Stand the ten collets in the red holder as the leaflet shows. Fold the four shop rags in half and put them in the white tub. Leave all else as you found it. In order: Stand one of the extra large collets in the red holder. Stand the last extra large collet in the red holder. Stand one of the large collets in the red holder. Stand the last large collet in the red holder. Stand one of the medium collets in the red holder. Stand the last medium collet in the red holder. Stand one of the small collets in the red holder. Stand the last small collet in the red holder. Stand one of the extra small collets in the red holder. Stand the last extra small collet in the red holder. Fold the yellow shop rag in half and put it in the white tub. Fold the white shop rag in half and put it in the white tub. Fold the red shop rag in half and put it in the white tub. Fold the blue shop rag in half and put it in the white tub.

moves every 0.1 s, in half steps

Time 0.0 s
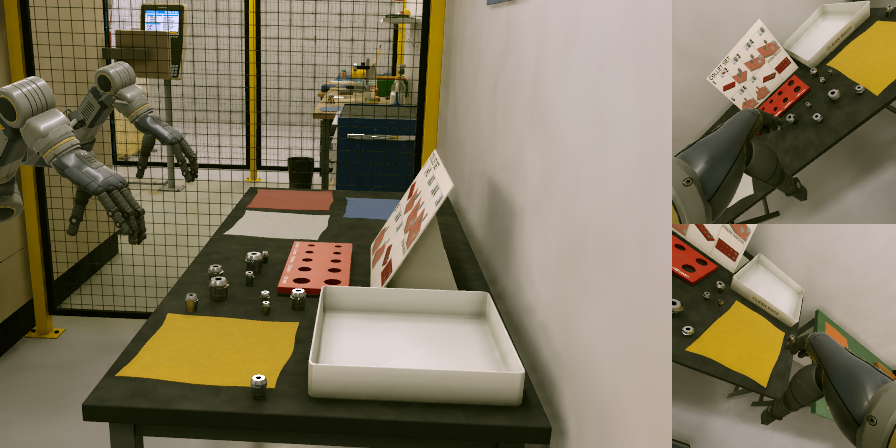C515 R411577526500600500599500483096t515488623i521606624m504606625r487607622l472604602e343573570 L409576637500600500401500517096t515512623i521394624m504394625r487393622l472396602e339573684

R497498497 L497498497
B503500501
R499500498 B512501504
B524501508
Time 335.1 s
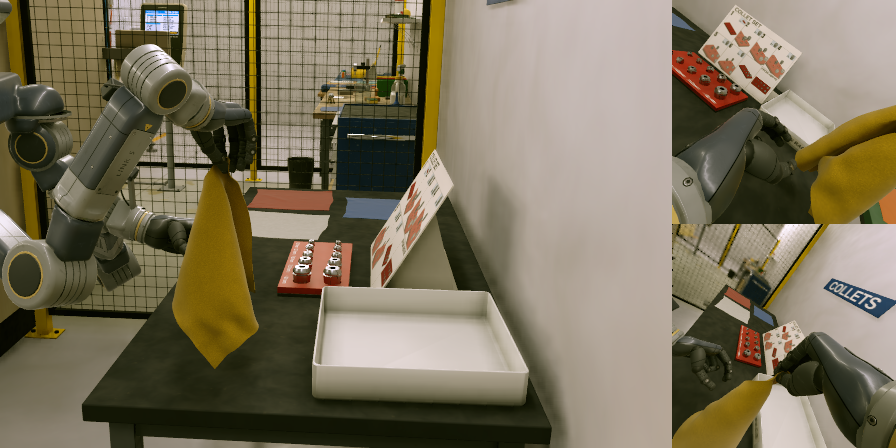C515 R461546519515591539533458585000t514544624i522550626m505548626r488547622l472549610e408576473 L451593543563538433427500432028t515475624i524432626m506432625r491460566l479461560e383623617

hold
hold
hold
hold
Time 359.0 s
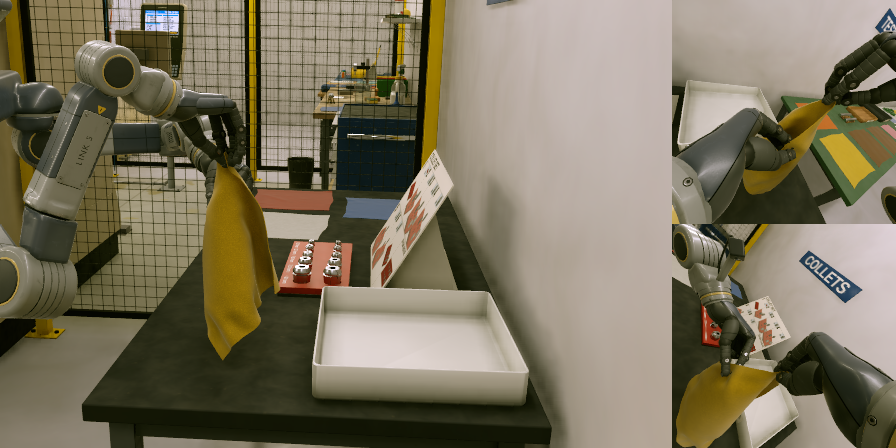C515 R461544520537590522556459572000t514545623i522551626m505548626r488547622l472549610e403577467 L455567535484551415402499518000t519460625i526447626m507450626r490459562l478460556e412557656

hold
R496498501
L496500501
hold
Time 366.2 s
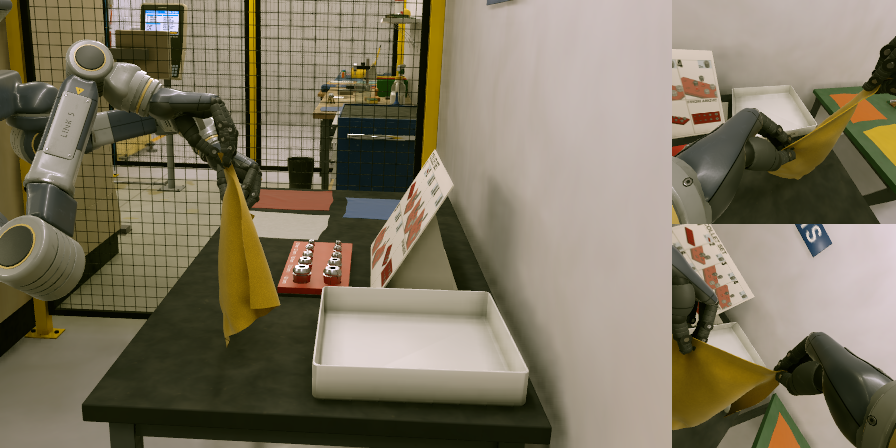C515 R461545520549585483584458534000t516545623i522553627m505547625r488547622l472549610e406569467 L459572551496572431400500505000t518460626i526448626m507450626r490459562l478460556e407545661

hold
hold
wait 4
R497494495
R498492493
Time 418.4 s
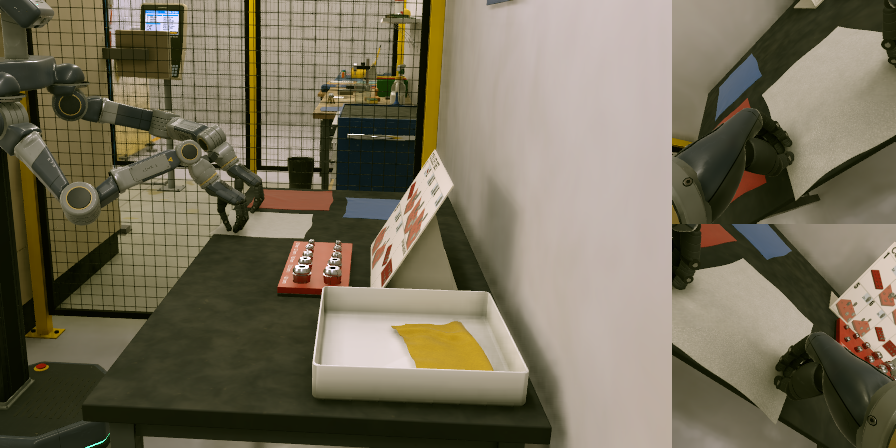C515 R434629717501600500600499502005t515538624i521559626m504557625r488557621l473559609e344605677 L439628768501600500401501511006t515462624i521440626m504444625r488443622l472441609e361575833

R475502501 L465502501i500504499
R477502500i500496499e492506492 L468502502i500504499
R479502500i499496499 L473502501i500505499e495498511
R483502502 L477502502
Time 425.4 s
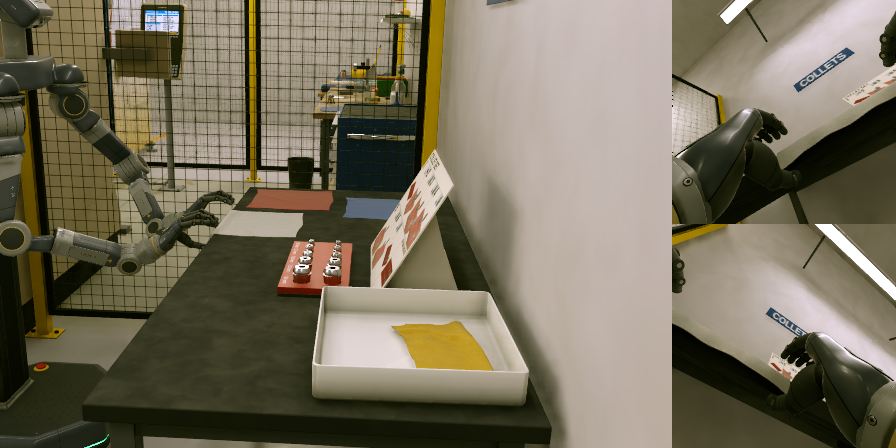C515 R420633714598518504518402501061t515509624i521584625m504584625r488585622l472587609e297629683 L423633769598518487482598503061t514491625i521416626m504416625r487415622l472413609e333613834

hold
hold
Rt500509500i500491500m500491500r500492500l500491500 Lt501492500i500507500m500508500r500508500l500508500
R496498499t500513500i500487500m500488500r500488500l500487500 L496496501t501489500i500511500m500512500r500512500l500511500
Rt500512500i500488500m500488500r500488500l500488500 Lt500489500i500511500m500512500r500512500l500510499
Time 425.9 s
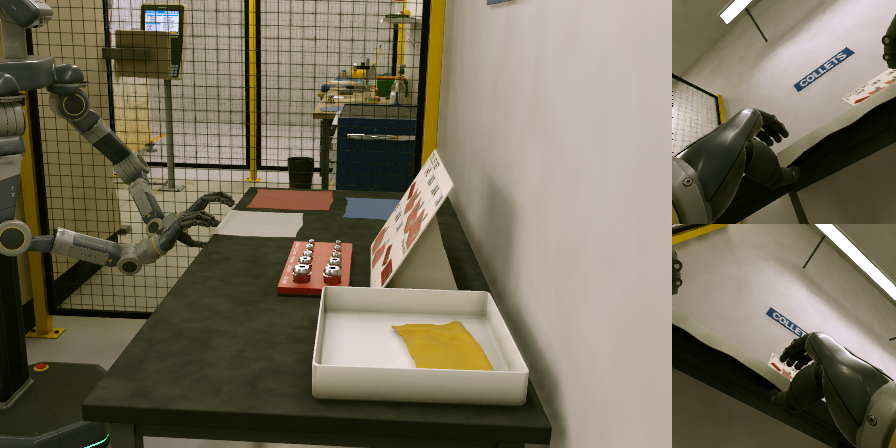C515 R420633714598518504518402501043t515517624i521574625m504575626r488576622l472577609e297629683 L423633769597518487482598502045t515484625i521424626m504425625r487424622l472422610e333613834

Rt500510500i500489500m500487500r500488500l500488500 Lt500490500i500513500m500512500r500513499l500510500
Rt500510500i500489500m500489500r500489500l500490500 Lt500490500i500512500m500511500r500512499l500511500
Rt500510500i500496500m500494500r500495500l500495500 Lt500489500i500507500m500505500r500506500l500505500
Rt500501500i500496500m500496500r500495500l500497500 Lt500495500i500505500m500504500r500504500l500505500
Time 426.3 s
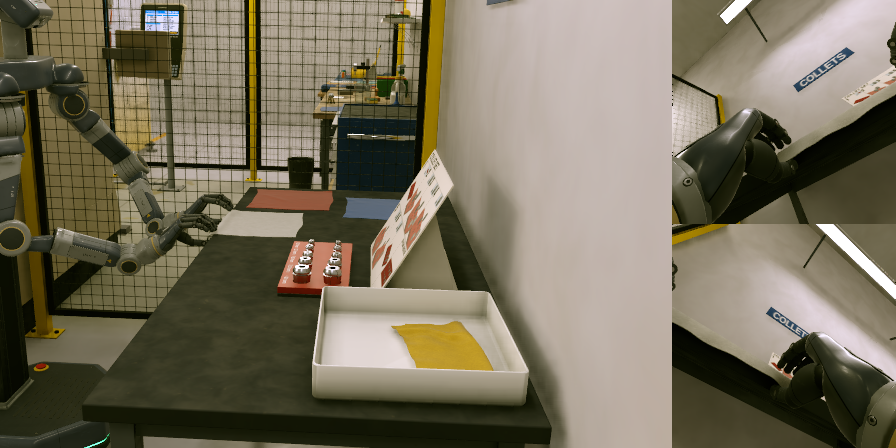C515 R420633714598518504518402501026t515523625i521565625m504564626r488565622l472567609e297629683 L423633769597518487482598503025t515475625i521436626m504435626r487435622l472432609e333613834

Rt501511498i500496499m500496499r500493500l500493500 Lt500493498i500505499m500502499r500507500l500508500
Rt502525493i500488497m500492498r500492500 Lt501483495i499511497m500506498r500508500l500510500
Rt504538486i499482494m500490496l500494500 Lt502474491i499514495m500508497r500507500
Rt504539484i499484494m500491496r500497500l500497500 Lt502479494i499509497m500505499
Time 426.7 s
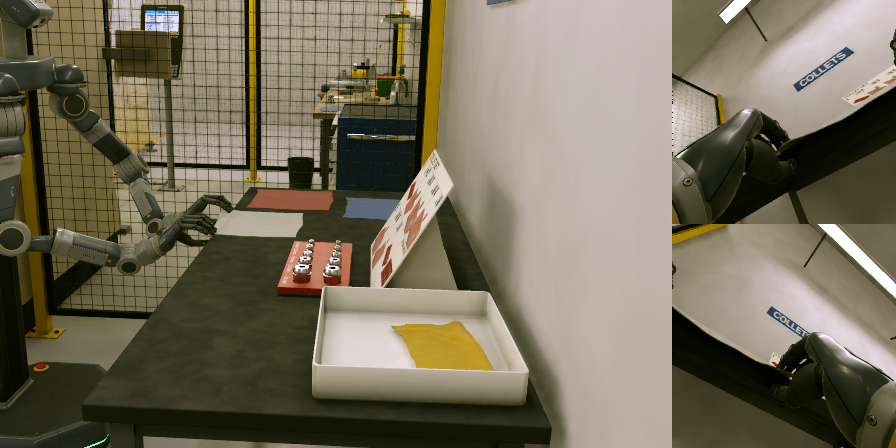C515 R420633714598519504519402501019t515525625i521558624m504560625r488558622l472560609e297630683 L423633769597518487482598503020t515475625i521440625m504440624r487442622l472441609e332613834

Rt504534487i500487495r500497500l500497500 Lt501482496i500508498m500502500r500503499
Rt503526492i500491497m501493498r500497500l500497500 Lt501483496i500507498m500502500l500501500
R496492499t502519495i500494499m501495499r500497499l500497500 L496496501t501485497l500502500
R494492498t501513497i500497500m500496500l500497500 L496496501t501487497i500505499
R494492498t501512498i500498500 L494494500t500489498i500504499m500501500r500501500
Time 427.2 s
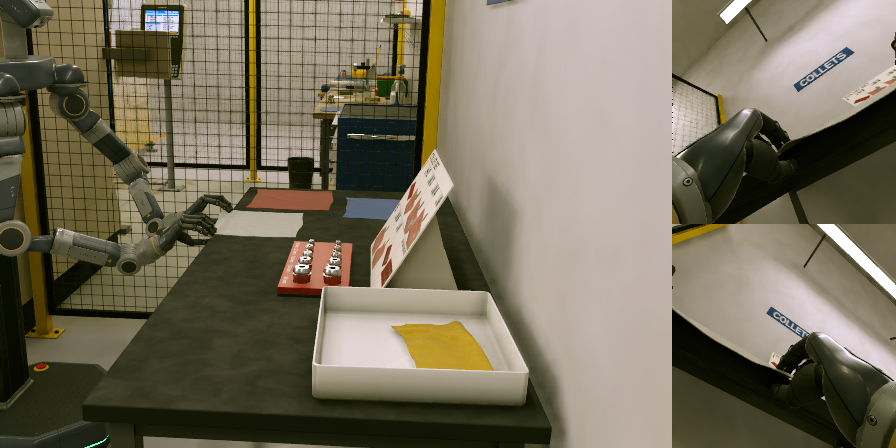C515 R420633714598518504518402501019t515524625i521557625m504558625r488556622l472555609e296630683 L423633769597518487482598502019t515475625i521441625m504441624r487444622l472444609e332613834

R492492500t500511498r500499500 L492494500t500490498
Rt500511498i500499500l500499500 L492494500t500491498i499503499l500501500
R492494500t500511498 L490494499
R490494499t500510498 L489494501t500492499i500502500
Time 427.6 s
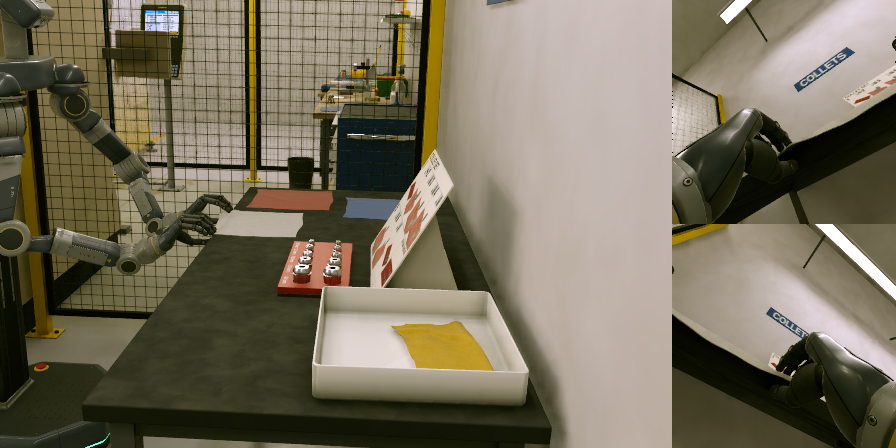C515 R420633714598518504518402501019t515523625i521557625m503557626r488555622l472554609e296630684 L423633769597518487482598502019t515476625i521442625m504442625r487444622l472445609e332613835

R490494499t500509499i500506501m501505500r500508500l500506500 L490496499t500495499i500495500m500496500r500493500l500493500
R492500500t500503500l500510500 L494498498m500496501
L496500499l499492500
R498502499m500502500l500506500 Ll501495500
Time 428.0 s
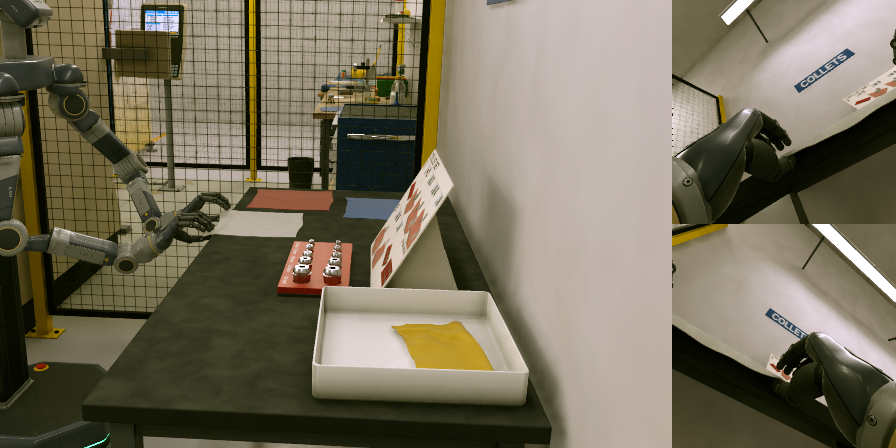C515 R418632714598517504517402501015t515532624i521562626m504562626r488562622l473562609e294630684 L421632769598518487482598503015t515468624i521438625m504438625r487438622l472438609e331613835

Ll501497500
hold
Rt500502500i500498500m500499500r500499500l500499500 Lm500501500r500501500l500501500
Rt500506500i500493500m500495500r500495500l500495500 Lt500496501i500504501m500505500r500505500l500505500
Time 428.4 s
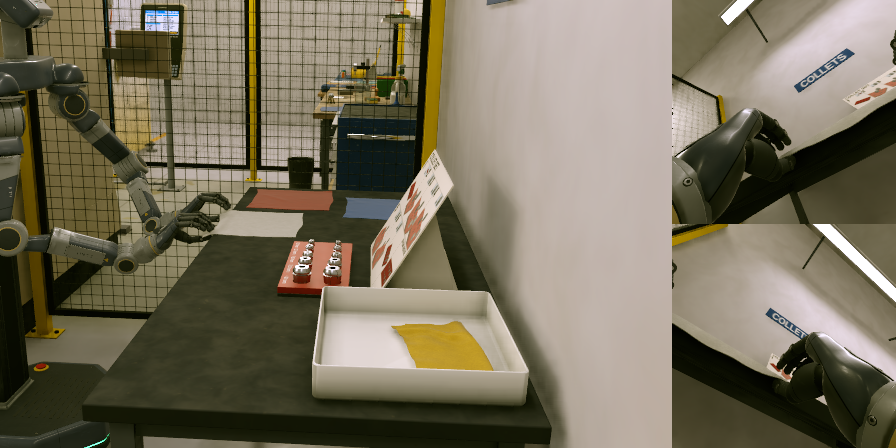C515 R418632714598518504518402501014t515533625i521562626m504562625r488562622l473564609e294630684 L421632769598518487482598503016t515469624i521438625m504438625r487438622l472436609e331613835

R496498499 L498498499
Rt500505500i500493500m500495500r500495500l500495500 Lt500496500i500505500m500505500r500505500l500505500
Rt500505500i500493499m500495500r500495500l500495500 Lt500494500i500507500m500505500r500506500l500505500
R498498499t500505500i500493499m500495500r500495500l500495500 Lt500494500i500507500m500505500r500505500l500505500
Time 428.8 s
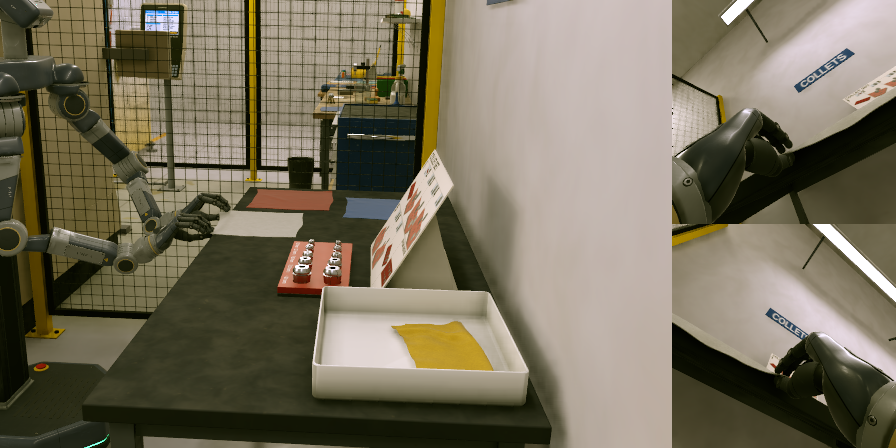C515 R418632714598518504518402501000t515539625i521553626m504555626r488555622l473557609e294630685 L421632769598518487482598503003t515463625i521444626m504445626r487445622l472443609e331613835

Rt500505500i500493499m500494500r500494500l500494500 Li500507500m500506500r500506500l500506500
R498498499t500507499m500494499r500494500l500494500 Lt499494500i500508498m500506500r500506500l500506500
Rt500506499m500493499r500494500l500494500 L496498501t500492499m500506500r500506500l500506500
R496498499t501508498m500496498 Lt500491499i500505499
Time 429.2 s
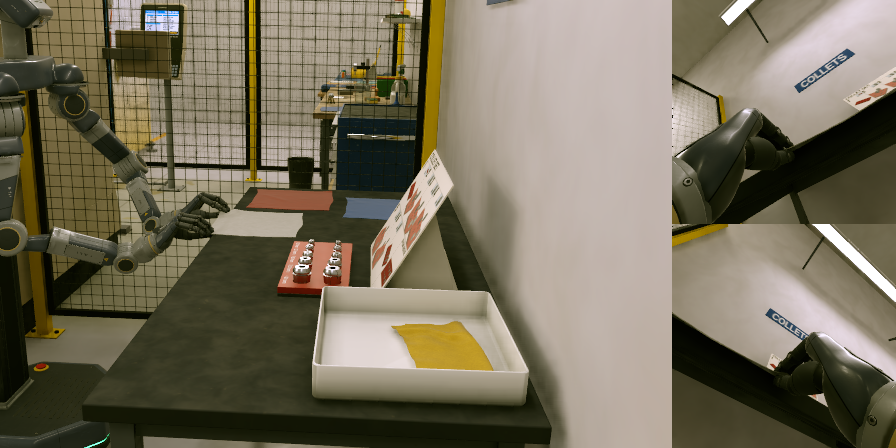C515 R418632714598517504517402501000t514537626i521550626m504553627r487548622l472550610e294630685 L421632769598518487482598502000t515461626i522447626m504451627r487452622l472450610e331613836

Rt501514495i499493497m500495497 L498498499t501491497i499508497m500502498
Rt502520493i499490496m501493496 L498498499t501485495i499511496m500504497
Rt502520493 Lt502478493i498514495m500507497
hold
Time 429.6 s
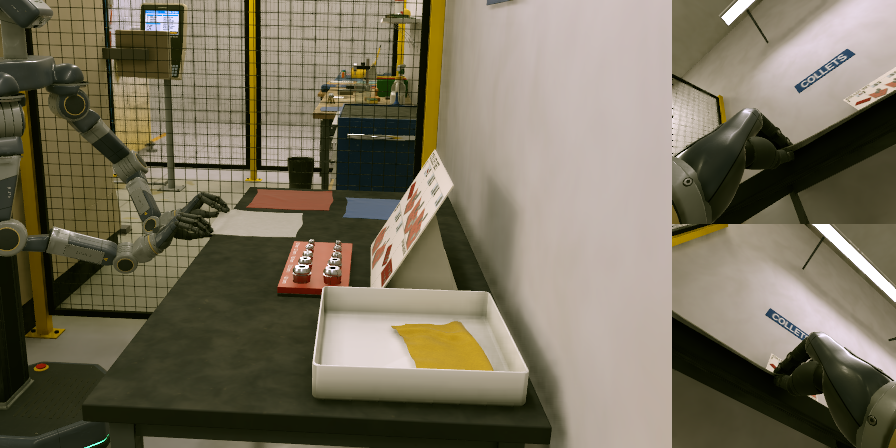C515 R418631714598518504517402501000t515538626i522549625m504553627r487547622l473549609e293630685 L420632769598518487482598502000t515460626i521448626m503453626r487453622l472451609e331613836

L498500499
Lt502480493
hold
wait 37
Re495502517
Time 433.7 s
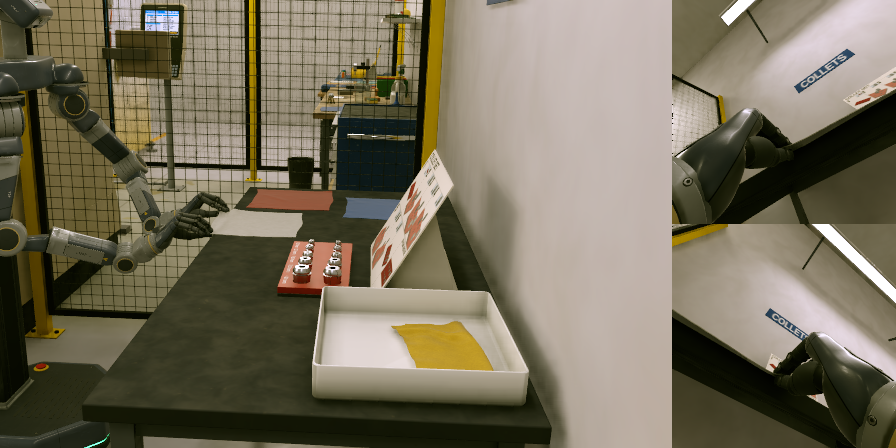C515 R418631714598517504517402501000t514539625i522549625m505553627r487547622l473549609e293630685 L420632769598518487482598503000t514459626i520447626m503453626r487453622l472451609e331613836

Re493504527
R498500501e493504525
Re495502519
hold
